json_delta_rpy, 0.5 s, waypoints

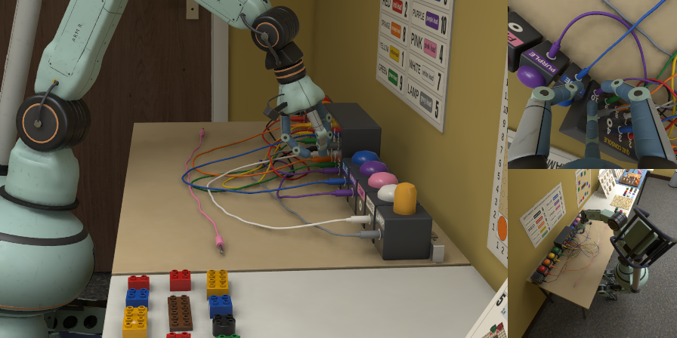R 437 -302 839, 33 -13 -94, 12 99 -9, 31, tips 0 -23 146, 21 12 147, -20 12 146. Base. Camera -371 -1710 1292, 41 86 -29, 90 -43 1

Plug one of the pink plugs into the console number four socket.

{"arm": {"position": {"x": -15.4, "y": 182.5, "z": 20.2}, "rotation": {"roll": -3.7, "pitch": 9.9, "yaw": 27.0}, "thumb": {"thumb_x": 0.0, "thumb_y": 0.2, "thumb_z": 0.1}, "index": {"index_x": -0.7, "index_y": -0.1, "index_z": -0.2}, "middle": {"middle_x": -0.3, "middle_y": 0.1, "middle_z": 0.1}}, "base": {"forward": 0.1, "left": 0.0, "turn_left": 0.0}}
